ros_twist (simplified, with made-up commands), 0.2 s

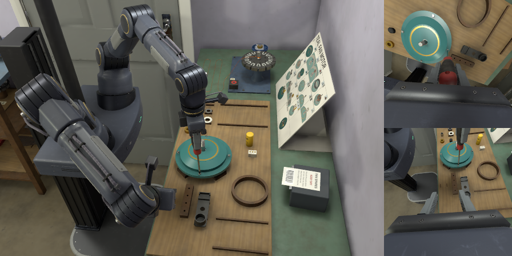R 389 -419 212, 1 71 -71, 100 -2 0, 50. L 451 -202 201, 0 0 -100, 29 -96 0, 33. Base. Camera 605 -986 958, -15 74 -66, 99 15 -6

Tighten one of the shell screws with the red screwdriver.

right_twist: {linear: {x: 0.000, y: 0.000, z: 0.000}, angular: {x: 0.00, y: 0.00, z: 0.00}}
right_gripper: {position: 0.050}
left_twist: {linear: {x: -0.006, y: 0.003, z: 0.000}, angular: {x: 0.01, y: 0.00, z: -2.15}}
left_gripper: {position: 0.000}
cmd_vel: {linear: {x: 0.000, y: 0.000}, angular: {z: 0.00}}
